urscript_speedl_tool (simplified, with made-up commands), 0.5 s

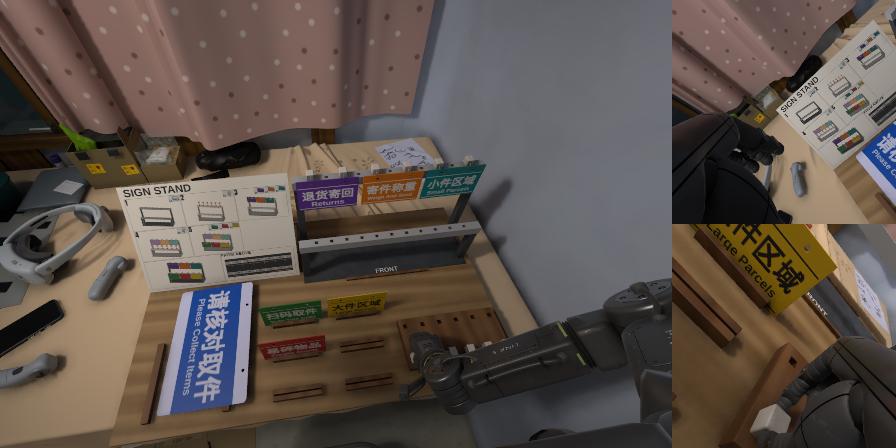R 187 747 222, 10 100 1, -14 0 99, 6, tips 13 26 104, 13 54 105, 5 37 57, -8 34 52, -17 33 47. L -411 240 81, 0 100 0, 14 0 -99, 81, tips 13 10 103, 18 -89 104, 3 -90 105, -11 -90 102, -24 -88 86. Base. Head -8 50. Camera 822, 0 77 64, 100 0 0

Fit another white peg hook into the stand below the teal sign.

right: speedl(in_tool([-0.004, 0.000, -0.041, 0.00, 0.00, 0.00]), a=5)
right: rq_move(255)
right: set_thumb([0.000, 0.000, 0.000])
right: set_index([0.000, 0.000, 0.000])
right: set_middle([0.000, 0.000, -0.005])
right: set_ring([0.000, 0.000, -0.005])
right: set_little([-0.002, 0.000, -0.006])
left: speedl(in_tool([0.000, 0.000, 0.000, 0.00, 0.00, 0.00]), a=5)
left: rq_move(0)
left: set_thumb([0.000, 0.000, 0.000])
left: set_index([0.000, 0.000, 0.000])
left: set_middle([0.000, 0.000, 0.000])
left: set_ring([0.000, 0.000, 0.000])
left: set_little([0.000, 0.000, 0.000])
set_base([0.000, 0.000, 0.000])
set_head([0.00, 0.00])
